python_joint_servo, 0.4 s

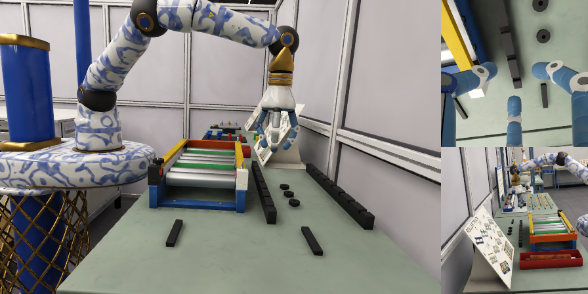R joints 41 49 47 69 -34 76 45, 605 -157 168, 0 1 -100, 75 -66 -1, 45, tips 0 -30 147, 26 16 147, -27 15 146. Torso joints 569. Base. Camera 487 -838 286, -3 98 -19, 100 4 4
arm.servo_j([0.713, 0.861, 0.816, 1.196, -0.598, 1.323, 0.779])
arm.gripper.move(0.045)
arm.move_thumb(0.000, -0.030, 0.147)
arm.move_index(0.026, 0.016, 0.147)
arm.move_middle(-0.027, 0.015, 0.146)
torso.move(0.569)
base.move(0.000, 0.000, 0.000)

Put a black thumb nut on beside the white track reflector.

arm.servo_j([0.546, 1.104, 0.823, 0.814, -0.716, 1.434, 0.237])
arm.move_index(0.026, 0.015, 0.146)
